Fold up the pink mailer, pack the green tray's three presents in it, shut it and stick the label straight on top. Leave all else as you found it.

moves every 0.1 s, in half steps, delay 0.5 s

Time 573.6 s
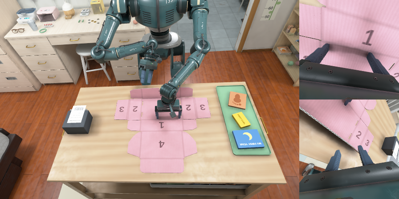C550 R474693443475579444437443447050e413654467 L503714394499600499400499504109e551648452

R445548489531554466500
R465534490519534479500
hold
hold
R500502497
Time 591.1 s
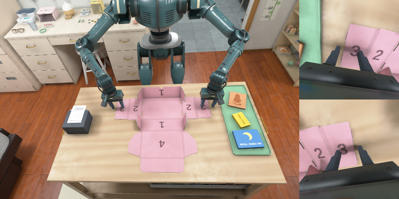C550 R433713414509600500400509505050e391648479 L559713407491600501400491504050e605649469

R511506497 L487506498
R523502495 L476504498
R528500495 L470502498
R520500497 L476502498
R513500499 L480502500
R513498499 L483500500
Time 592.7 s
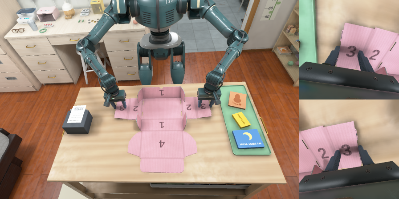C550 R437710413507600500400507505051e393648477 L555710407493600500400493504052e603648467

hold
L492500500
R503504500 L494504500
R492522500e494500506 L507522499
R479542501 L518542499
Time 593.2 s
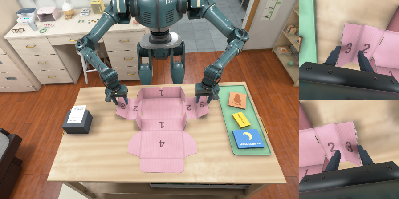C550 R441702413507600500400507505050e394646475 L551702407493600501400493504051e602646466

R479550501 L518550499
R486546500 L514546500
R487538501 L511536500
R487528501 L511528500
R500516500 L499514499
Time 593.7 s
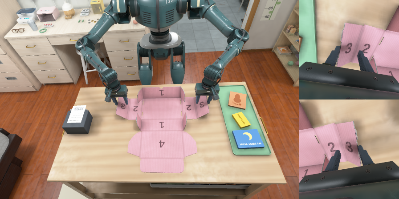C550 R440703413507600500400507505050e394645476 L552703407493600500400493504051e603646466

R516502499 L484502501
R521482499 L479484501
R518462499 L483464500e502482490
R525452497 L475450500
R533452499 L467452501
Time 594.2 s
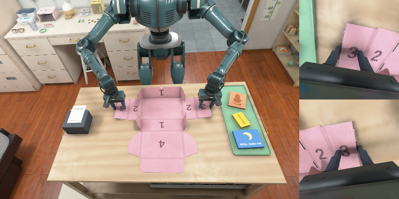C550 R435714413509600500400509505050e393649478 L556714407491600501400491505051e603650469

R537458498 L462458501
R540464498499498499500 L459464501500500500500
R541472496500498500500 L456470501
R540478498 L459480501
R525496497500500500500 L475496500
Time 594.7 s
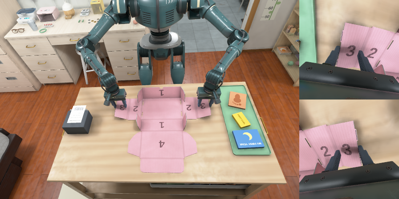C550 R438708413507600500400507505051e393647476 L554708407493600500400493504051e603647467

R508512500 L492510500
L499512501
R500504500
hold
L500500500500500500500
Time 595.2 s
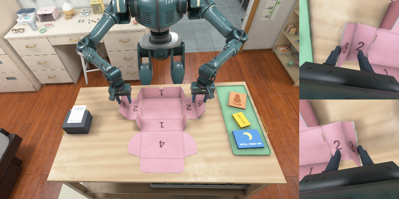C550 R447699413507600500400507505050e397645472 L545699407494600500400494504051e599645463

R500500500500500500460 L500500500500500500460
R500500500500500500460 L499500499500500500460
R500500500500500500460 L497500500500500500460
R503502500501500499460 L497502500500500500461
hold
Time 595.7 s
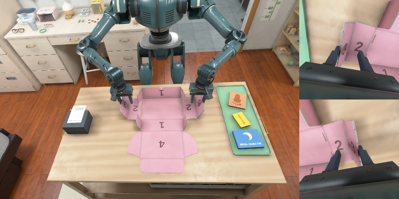C550 R448701413507600500400507505050e398646472 L544701407493600500400493504051e599646463

L500502500
R500500500
hold
R506500500499498499500
Re499494499
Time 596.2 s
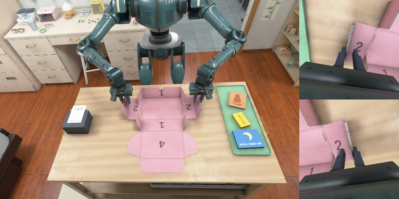C550 R448701413507600500400507505019e398646472 L544701407493600500400493504017e599646463

R506498500 L494498500
R508484500 L492484500
R511468500499500496500 L489466500500500506500
R518454499 L482454501
R525450497 L475450500
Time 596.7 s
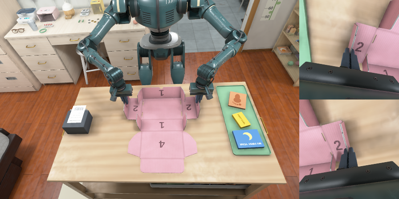C550 R447701413506600501400506505002e398646472 L545701407494600500400494505002e599646463

R535450496 L463448500
R542452498 L458450500
R551458498 L448458501
R558466496 L442466501
R561478496 L441478502e461490477
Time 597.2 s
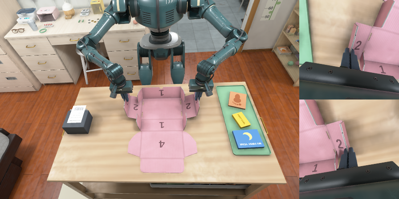C550 R449693413507600500400507505002e397643471 L542694408493600500400493505002e599644462

R555486496 L445486501e465490481
R535494499 L465494501
hold
hold
hold
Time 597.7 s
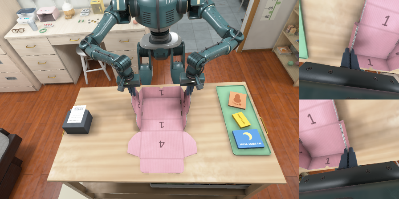C550 R462683412507600500400507505002e404639465 L530683408493600500400493505002e591641457

R484502501500498497540 L516502499501498501540
R469504502500498497540 L531504498501498501540
R460506502499498499540 L541506499499498501540
R458504502499500499540 L541504499499500501540
R462494501500500500540 L537496498500500500540
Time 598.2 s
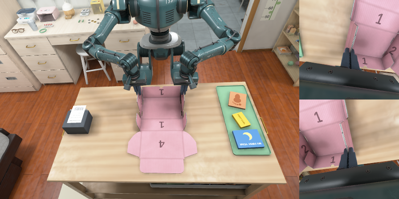C550 R468681412507600500400507505002e409639462 L524682408493600500400493505002e586639454

R473486498500494500540 L521486499501500499540
R493486484497470503540 L479480507501500499537
R510490470496444504540e526480478 L438486511500500497500
R520492463496430507540e536478474 L414510512500500494500
R519492462496428507540e537478475 L412536510500500492500
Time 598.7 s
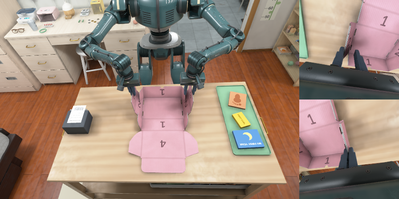C550 R459682412508600500400508505007e404639465 L532682408492600500400492505034e592640457

R517498463494426506540 L421554510500500492500
R516506462494426506540 L431564509499500493500
R513518459494426506540 L453580507
R510528459494428506536 L477592503
R509536458494428506500 L496594501e490534510
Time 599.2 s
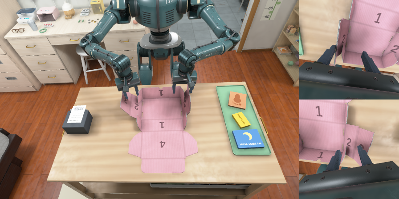C550 R460679406504600500407504463052e407635462 L521681410496600501400496504076e585639454

R509544455496428507500 L510614502
R501500499503512500500 L501506493501500501500
hold
R494484511500522497500
R500498503
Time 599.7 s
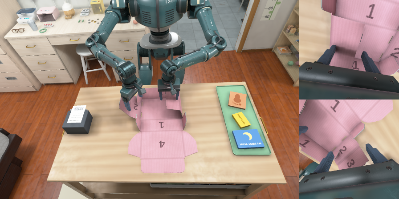C550 R463682397501600496450497413097e417633457 L505695411501600498400501505075e570645451

hold
L503506500
L503504500
L503502500
L503500500
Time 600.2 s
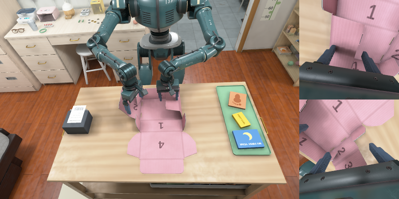C550 R464683395501600496452497412110e418634457 L505695410503600498400503505075e568644451

L500484500
L499464499503498503500
L496448499504498504500
L497444500
L497444500501498504500
L497446500
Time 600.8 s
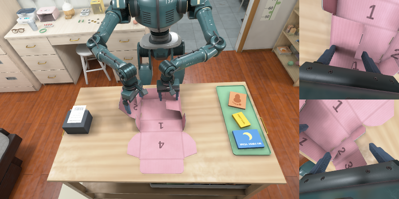C550 R464683396501600497452497412110e418634457 L506694410502600498400502505076e569644451

L499464499501500501500
L497486500
hold
hold
L530504507498488513460
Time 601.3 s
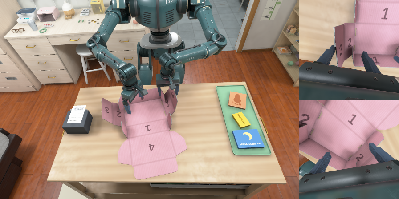C550 R464683396501600497452497412110e418634457 L505682410499600500400499503075e569639449

L556506518498474527460
L568510521497470531460e614534545
L556512518495474530464
L528522512497484523500
L504532504498496516500
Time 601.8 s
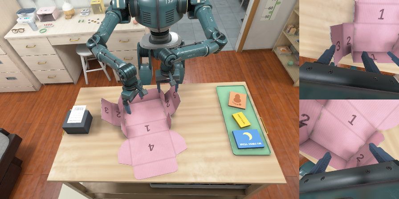C550 R464683396501600497452497412110e418634457 L504677410499600501400499503075e568637449

L493536499500500511500
L492536497498500510500
L493522499
L497508500
hold
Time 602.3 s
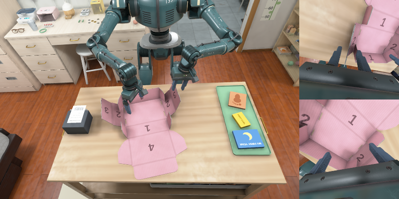C550 R464683396501600497452497412110e418634457 L517680414475597495405474483037e592646459

hold
L500500500500500500472
hold
hold
hold
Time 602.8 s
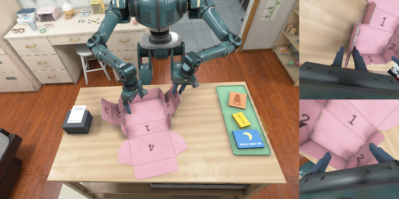C550 R464683396501600497452497412110e418634457 L516687414468595494407468483028e593650462

hold
hold
hold
hold
hold
hold
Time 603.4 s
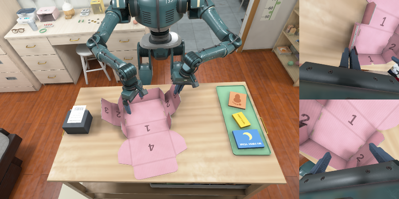C550 R464683396501600497452497412110e418634457 L516687414468595494407468483003e593650462

L510500499500502500500
L524500496500506500500
L538500493500508500500
L547500491500510500500
L552500491501512499500
L557500489501514499500
L558500488500514500500
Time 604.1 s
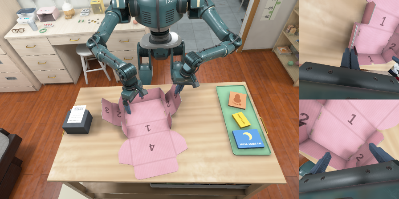C550 R464683396501600497452497412110e418634457 L517687414468595494407467484002e593650462

L554500489500514500500
L547500491500512500500
L540500492501510499500
L527500493501506499500
hold
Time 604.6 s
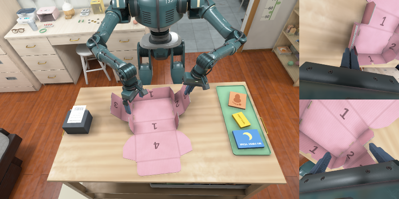C550 R464683396501600497452497412110e418634457 L530687411468595498406468495002e600648465

L503500500500500500500
hold
hold
L500500500500500500540
L500500500500500500540
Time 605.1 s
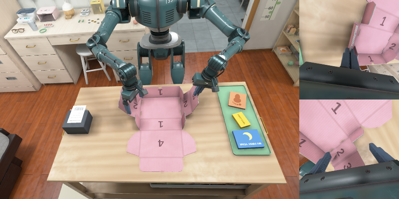C550 R464683396501600497452497412110e418634457 L541687409467595502406467504002e604646467

L500500500500500500540
L500500500500500500540
L500500500500500500540
L500500500500500500540
hold
hold
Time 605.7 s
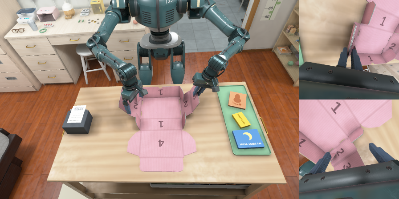C550 R464683396501600497452497412110e418634457 L541687409467595502406467504017e604646468

hold
hold
L503488500499500493500
L511464500499500482500
L501450501499500473500
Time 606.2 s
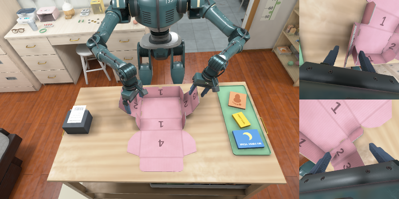C550 R464683396501600497452497412110e418634457 L541687409467595502406467504062e604646468

L475454503499498470500
L443468505500500469500e440470450
L415484508499500470500
R500510492499484501500 L404506510500500477500
R500526477497456503500 L402530512500500489500
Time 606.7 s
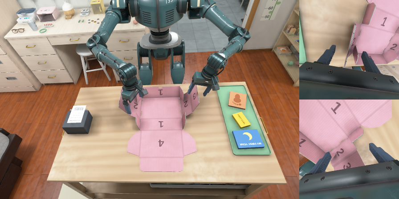C550 R464683396501600497452497412110e418634457 L542684409473596501404473504075e604644466

R500540469497440506500 L412548510
R502548470494442506500 L419558509
R500554477496458504500 L438572508
R499562487499480501500 L466588505
R500568492 L487596501e489536511
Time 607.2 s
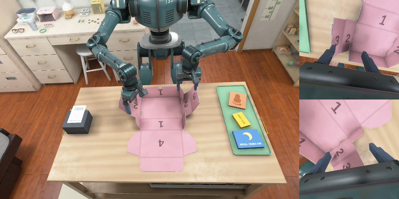C550 R464684395501600496455497411110e418634457 L526677411499600500400499504075e587639454

R500570494e518524502 L496592501e493532513
R500554497 L497576500
R499524499 L499556501
L500542500
L500538500
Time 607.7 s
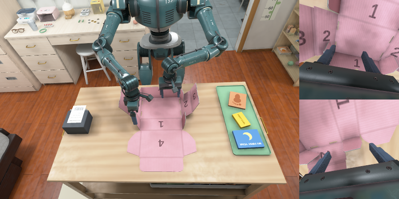C550 R464698389500600494495494400110e425638456 L508695413501600500400501504075e572647452

R500500500 L500530500
hold
hold
hold
hold
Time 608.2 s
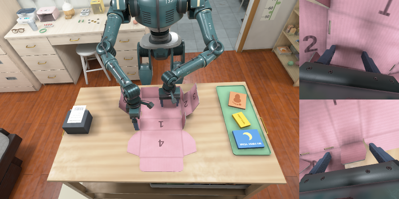C550 R464708388500600493496493400110e428642456 L507713413500600500400500504075e569654455

hold
L501524501
R500502494
hold
hold
hold
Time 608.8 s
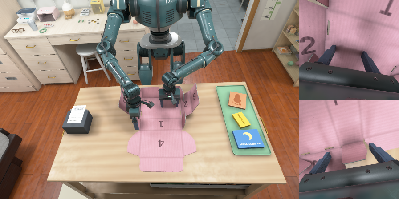C550 R464708388500600493495493400110e428642456 L507714413499600500400499504074e569654455

R499504507
R500502517500498500500
R498490521507498499500
R500474520513500499500
R501466524518500499500
R502466531521500499500
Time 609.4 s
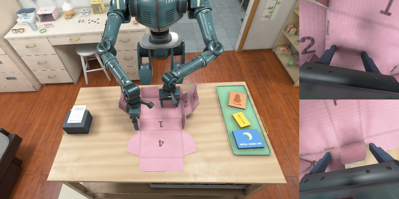C550 R464708388500600493495493400110e428642456 L507714413499600500400499504074e569654455

R501468538523500500500
R502472545523500500500
R504480550521496499500
R505488554518494499500
R506500558516492499500
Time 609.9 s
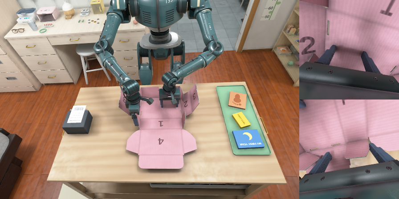C550 R464703393500600500496500400110e425640457 L506714413499600500400499504074e569654455

R506512558511490497500e470510512
R505524554509490497500
R504534547507492499500
R502542534500496500500
R500548523493498501500
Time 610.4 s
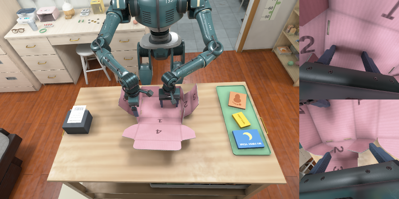C550 R464694403500599513498513401110e421638457 L506714413499600500400499505074e569654455

R496544513499498501500
R497538508
hold
R497534506514500500500
R496534504514500500460
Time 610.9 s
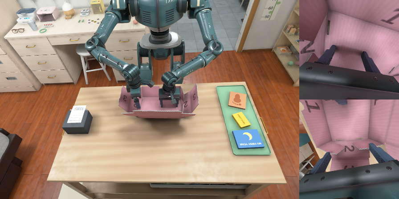C550 R466693414501600509504509400110e412640461 L506714413499600499400499505074e569654455

R496536504514502500460
R497536506513504502460 L506518500
R499536504510506502460 L507482501500498497500
R500534503506510500500 L507440504
R501532504503514500500 L503404503
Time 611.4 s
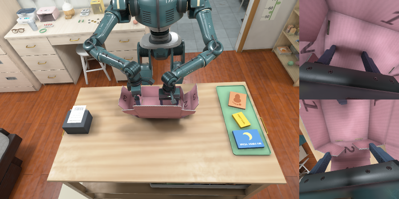C550 R466695415500600502505502400109e409641463 L506714413499600499400499505074e569654455

R501530507501514501500 L507396504497500500500e521454485
R503528509501512501500 L520404503497500500500
R503528509501508501500 L538418499497500500500
R503530509503506500500 L567434494494502500500
L593446490492502500500
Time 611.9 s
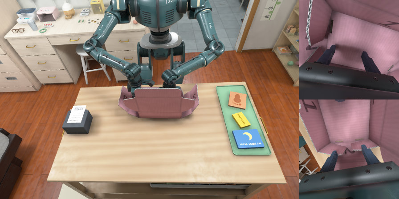C550 R466697415500600503501503400063e409642463 L507709414500600499400500504075e571653455

L606454486492502500500
L608462484492502500500
L611478481492502500500
L612498480492502500500e577486548
L613512479492502500500e574488553
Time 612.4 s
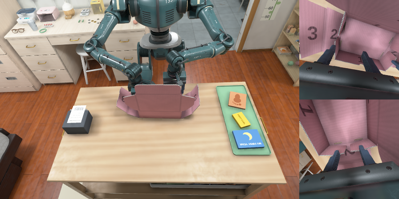C550 R466697414500600500493500400055e410642463 L516685414500600495400500505075e581643453

L609518477490502501500e566492556
L589534480492502500500
L560550487493500499500
L517566492
L479570498
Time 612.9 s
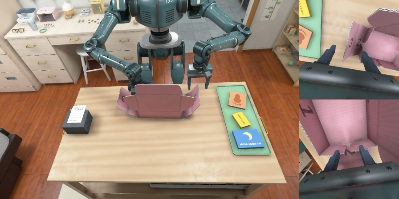C550 R467697414500600501492501400055e410642463 L545677410499599486400500507075e604638464

L450558501
L435534502
L428508503
L424488505
L422478503
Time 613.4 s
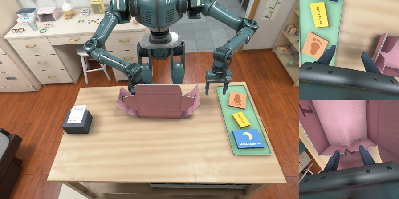C550 R467697414500600501492501400055e410642463 L565687406498598479400500508075e615639474

L421478505e457496464
L424480505494500500500
L428486503487500501500
L431492503483502503500
L438500502483502503500
